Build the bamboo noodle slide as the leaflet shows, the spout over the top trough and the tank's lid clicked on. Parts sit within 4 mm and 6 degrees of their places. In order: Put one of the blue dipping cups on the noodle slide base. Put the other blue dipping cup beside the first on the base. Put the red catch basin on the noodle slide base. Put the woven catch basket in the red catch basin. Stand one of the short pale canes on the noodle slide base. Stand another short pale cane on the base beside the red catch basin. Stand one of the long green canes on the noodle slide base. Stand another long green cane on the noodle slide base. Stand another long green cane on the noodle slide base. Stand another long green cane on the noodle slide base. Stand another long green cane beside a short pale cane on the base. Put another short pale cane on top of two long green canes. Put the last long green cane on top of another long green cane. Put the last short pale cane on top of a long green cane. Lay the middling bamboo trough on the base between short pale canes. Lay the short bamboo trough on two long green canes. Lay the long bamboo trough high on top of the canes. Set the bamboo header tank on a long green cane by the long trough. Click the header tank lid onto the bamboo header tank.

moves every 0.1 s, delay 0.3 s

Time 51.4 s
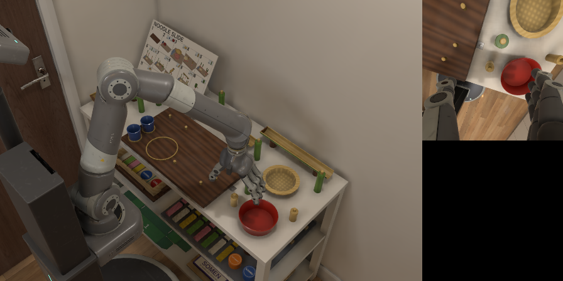C546 R518812496502600499589498454152t500409676i530590678m500589678r470589678e433688488

R523522481500498499500
R513521490
R505517496
R501509500
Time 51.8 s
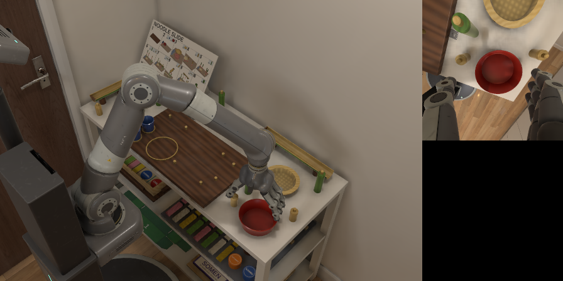C546 R534820482501600499591498459152t500409676i530590678m500589678r470589678e451696490

hold
R499500500
hold
R500501500
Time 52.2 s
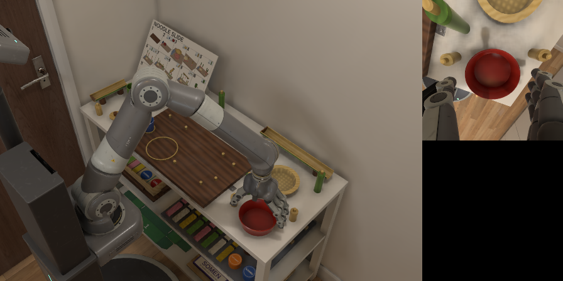C546 R536825481502600499591498460152t500409676i530590678m500589678r470589678e454698491

R501507501
R501514502
R501516501
R500514500
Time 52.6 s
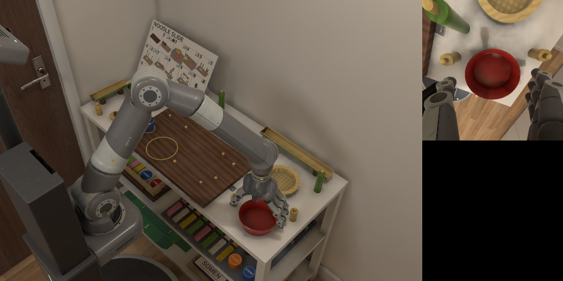C546 R536825481503600499591497460152t500409676i530590678m500589678r470589678e454698491

R499511500
R500509500
R500505500
hold
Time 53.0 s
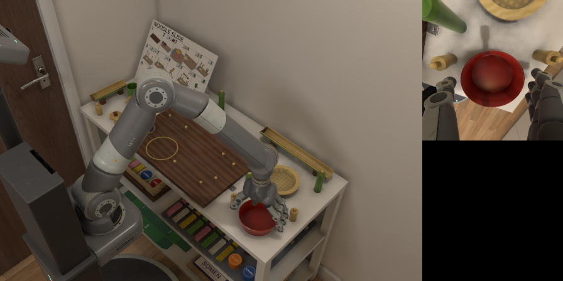C546 R536832482502600499591497460152t500409676i530590678m500589678r470589678e458701493

R500500500
hold
Rt500503500i500496500m500497500r500496500
Rt500511500i500488500m500489500r500488500
Rm500489500r500488500
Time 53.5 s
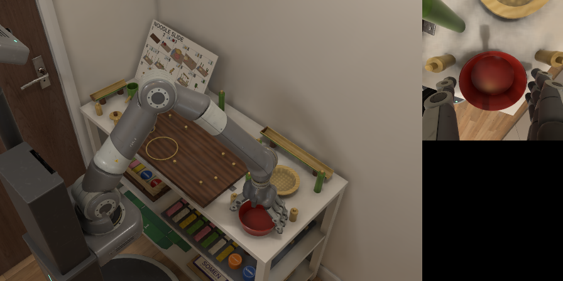C546 R536834482502600499591497460152t500409676i530590678m500589678r470589678e458702493

Rt500510499i500490499m500490499r500489499
Rt500507499i500491499m500491499r500496499
Rt500497500i500496500m500502500r500496500
Ri500501500m500499500r500499500
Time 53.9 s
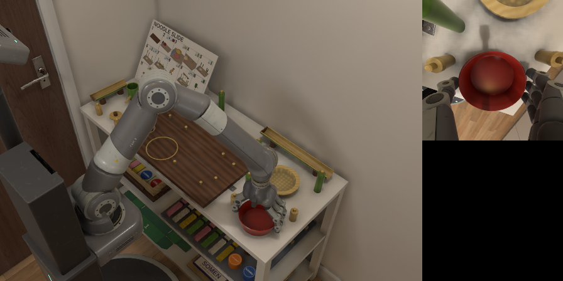C546 R536834482502600499591497460137t500418677i530578679m500579679r470577678e458702493

Rt500507503i500498501m500494502r500494501
Rt500521504i500489502m500486502r500488502
Rt500528503i500485501m500483502r500485501
R500499500i500487501m500482502r500487501
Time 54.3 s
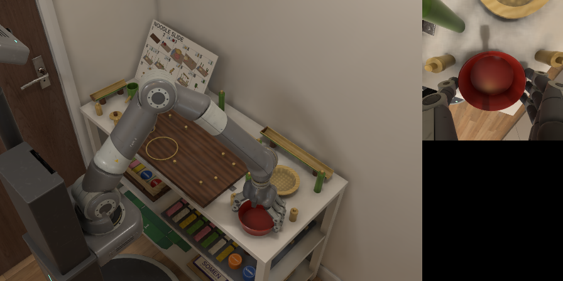C546 R536834482502600499591497460138t500416676i530574678m500578678r470573678e458702493

R500495500t500525502i500487501m500481502r500487501
R500489500
R500483500t500524503i500488501m500483502r500488501
R499480500t500523503i500489501m500484502r500489501
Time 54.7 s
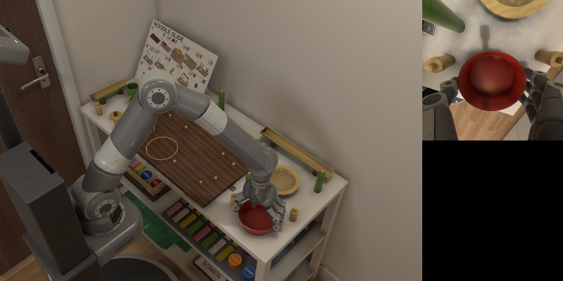C546 R536833482502600499591497460132t500421677i530570678m500576678r470569678e458702493

R499482500t500521503i500490501m500485502r500490501
R500485501t500520503i500491501r500491501
R500491500t500519503m500486502
Rt500518503i500492501r500492501
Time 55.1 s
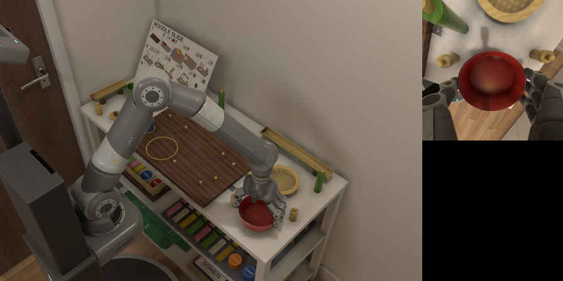C546 R536825482503600499591497460132t500420676i530570678m500576678r470569678e454698491

Rm500487502
Rt500517503
R501498500i500493501r500493501
R500488500
R500477500
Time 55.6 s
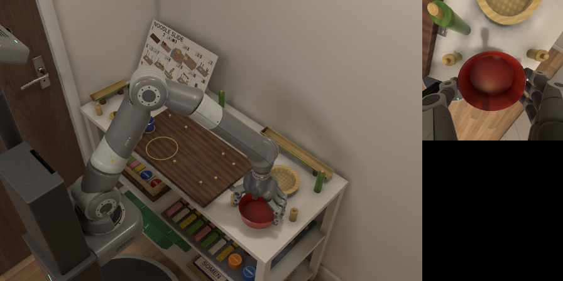C546 R536823482502600499591497460133t500420676i530570678m500576678r470569678e453698491

R498469501
R496467504
R489471510
R481478518500499500500
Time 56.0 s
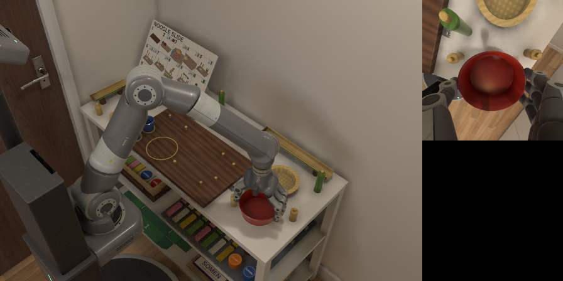C546 R536816482503600499591497460133t500420676i530570678m500576678r470569678e451696490

R472486527500498500500
R465492532500498501500
R462497534
R462501535500499501500
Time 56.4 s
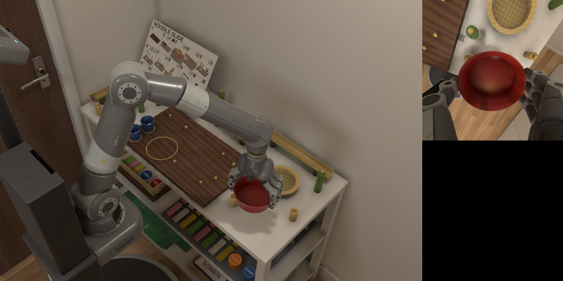C546 R530805488503600499592497460133t500420676i530570678m500576678r470569678e441691487

R462503536500498501500
R462504535
R463504534500498500500
R462505535
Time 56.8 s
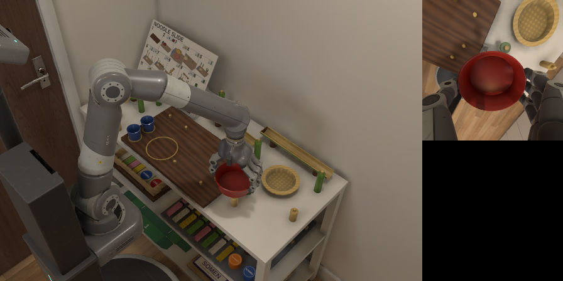C546 R513804503503600499593497462133t500420676i530570678m500576678r470569678e429686483

R462505535500498501500
R463504535
R463504535501498501500
R462504535
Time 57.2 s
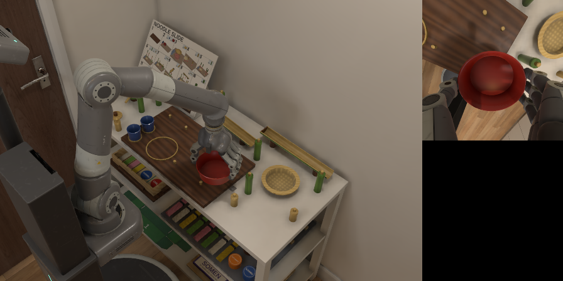C546 R497806519503600499594497465133t500420676i530570678m500576678r470569678e422684481

R462505535500499500500
R462505535500498500500
R462505535
R463504534501498501500
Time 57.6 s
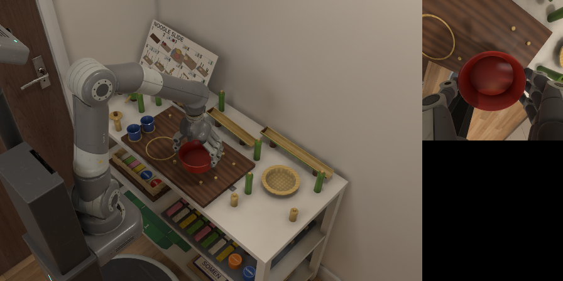C546 R479809537503600499594497467133t500420676i530570678m500576678r470569678e417684482

R463506534
R463508534501498500500e491504518
R464511534
R465514532500499500500
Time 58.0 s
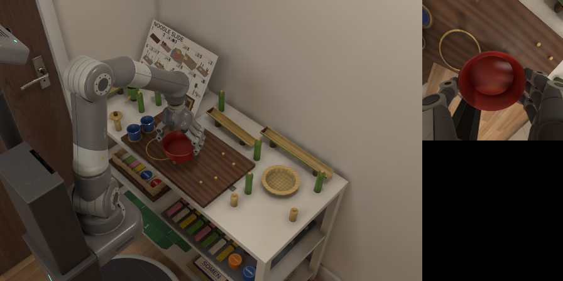C546 R463811553503600499595497469133t500420676i530570678m500576678r470569678e415685487

R473519525500499501500
R480521518
R489518510501499500500
R495513504
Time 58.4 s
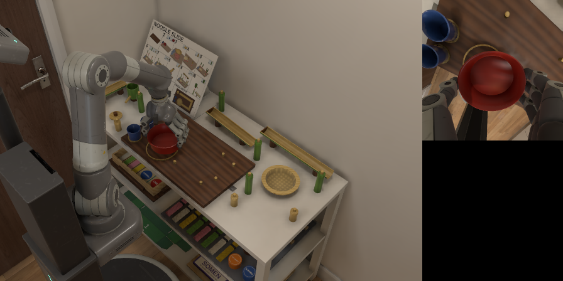C546 R449816565503600498596497471133t500420676i530570678m500576678r470569678e412687495

R499507500
hold
hold
R500499500
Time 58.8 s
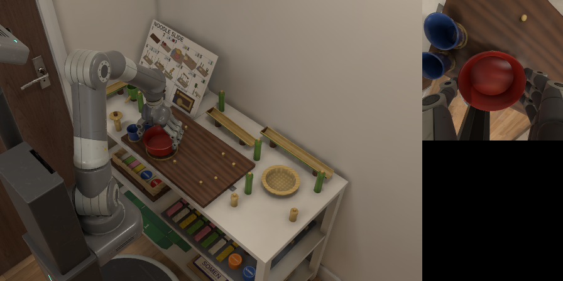C546 R445824569503600499596497472133t500420676i530570678m500576678r470569678e411690503

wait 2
R501502499
R502505498
R502507499500500499500
R501508500
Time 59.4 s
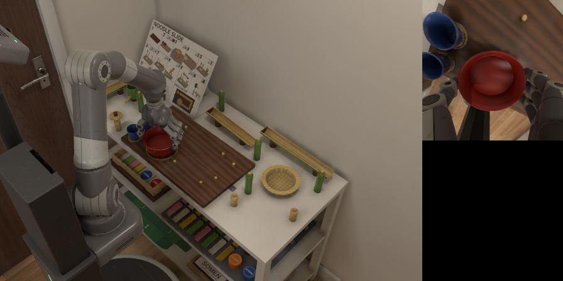C546 R445824569503600499596497472133t500420676i530570678m500576678r470569678e411690502

R500508500
R500506500
R501503500
hold
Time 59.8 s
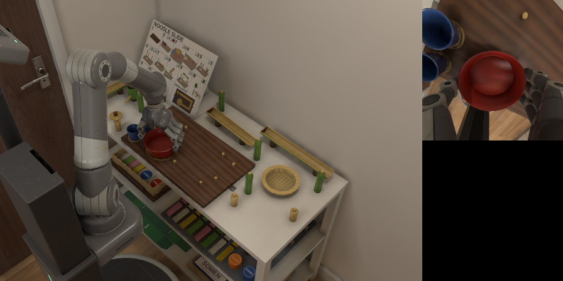C546 R446827569504600499596496472133t500420676i530570678m500576678r470569678e412691504

R500500499
hold
hold
hold
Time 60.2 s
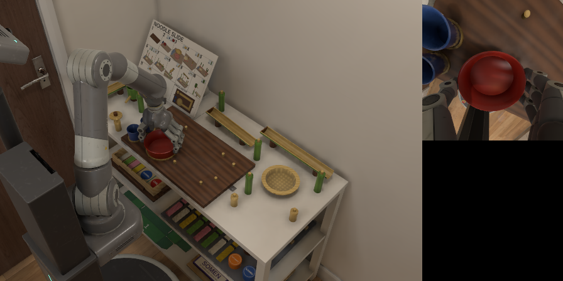C546 R446829569504600499596496472133t500420676i530570678m500576678r470569678e412691505

Rt500509502i500496500m500494501r500497500
Rt500499500i500500501m500500501r500500501
Rt500498500i500501500m500501500r500501500
Rt500497500i500503500m500502500r500502500
Rt500497500i500503500m500503500r500503500
Rt500494500i500510500m500506500r500512500
Rt500493501i500512501m500508501r500515501
Rt500495501
Ri500507499m500506500r500508499
Rt500497500i500505499r500504499
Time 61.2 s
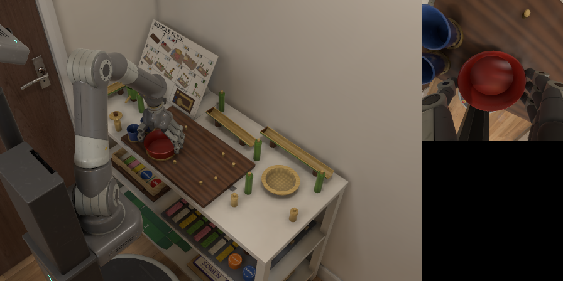C546 R446829569504600499596496472146t500413676i530579679m500583678r470579679e412691505

R500496500r500503499
R500489500
R502481499i500501500
R506475498t500501500
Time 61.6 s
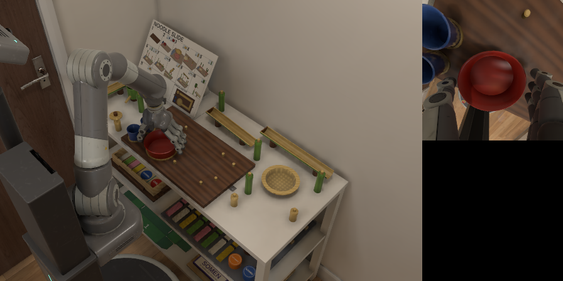C546 R446829569504600499596496472152t500408676i530589678m500590678r470589678e412691505

R515475495
R527479491500499500500
R537487487
R545493484499499501500
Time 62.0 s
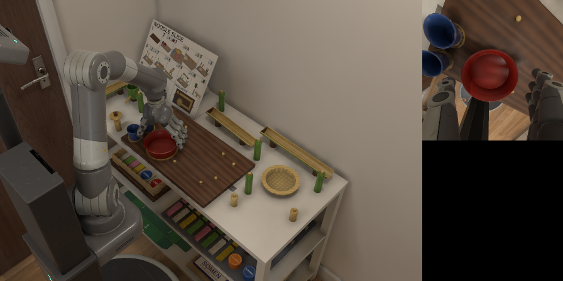C546 R448820568504600500596496472152t500407676i530591678m500591678r470590678e411689500

R548498483499498501500
R549502482500498500500
R549504482
R549504482500499499500
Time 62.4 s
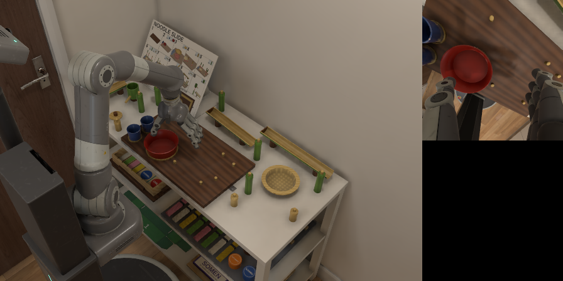C546 R467814561503600499597497474152t500408676i530591678m500591678r470590678e417688497

R548505482500498500500
R548504483500498500500
R549505482
R549505482500499499500
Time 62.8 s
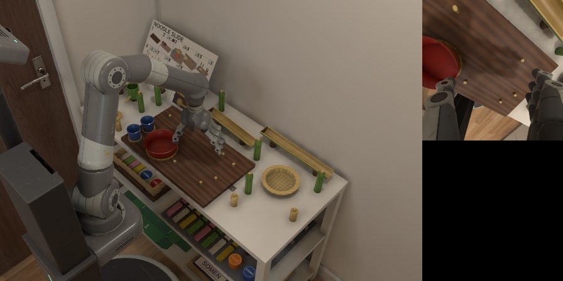C546 R488816552502600499597497477152t500408676i530591678m500591678r470590678e425690500

R549505482500498499500
R548505483
R548505483500499500500
R548505483500498500500
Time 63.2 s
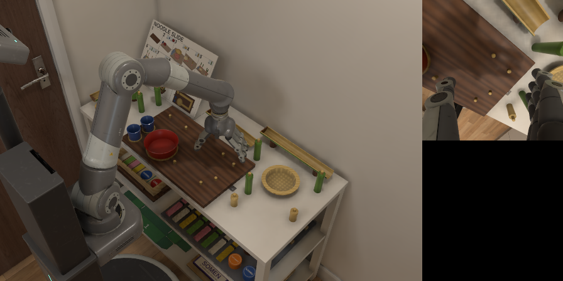C546 R510819544503600499598497479152t500408676i530591678m500591678r470590678e437695503

R549505482
R548505482501499499500
R548506483501499499500
R548507483500498499500
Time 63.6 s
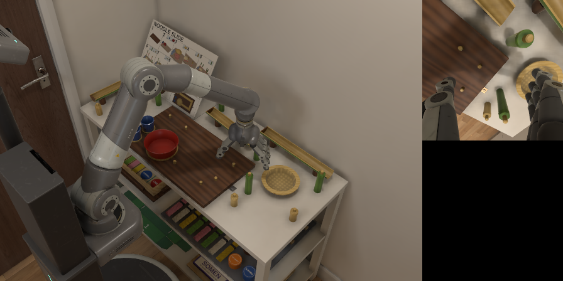C546 R528821537502600499598498482152t500408676i530591678m500591678r470590678e447700505

R545508484
R539509485
R529510489501499499500
R518511494
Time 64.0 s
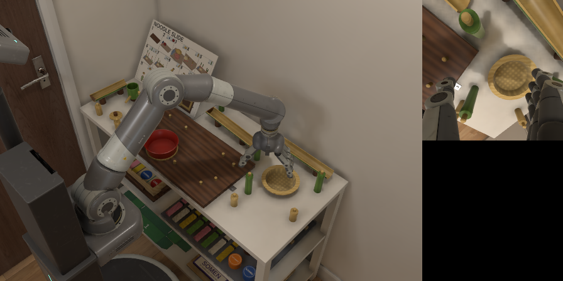C546 R552824528502600499599498484152t500408676i530591678m500591678r470590678e464712505

R509508497
hold
R501500500
hold
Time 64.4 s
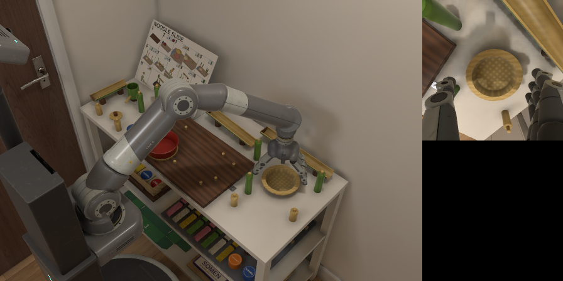C546 R561828525502600500599498485152t500408676i530591678m500591678r470590678e471718504

R500500500
R500503500
R500509500
R500513500
R500512500
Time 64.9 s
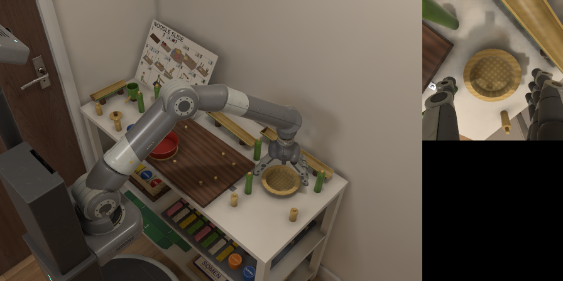C546 R561829524503600500599497485152t500408676i530591678m500591678r470590678e472719504

R500510500
R500509500
R500507500
hold
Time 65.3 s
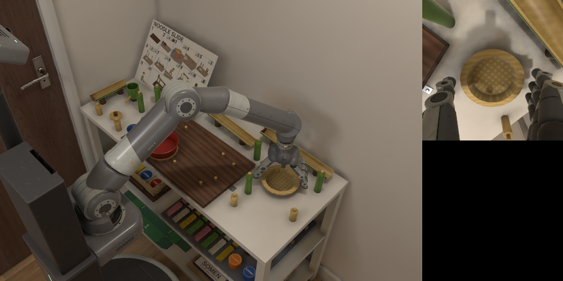C546 R561833525503600500599497485152t500408676i530591678m500591678r470590678e473720504

hold
hold
hold
Rt500504500i500496500m500495500r500496500
Rt500512500i500488500m500487500r500488500
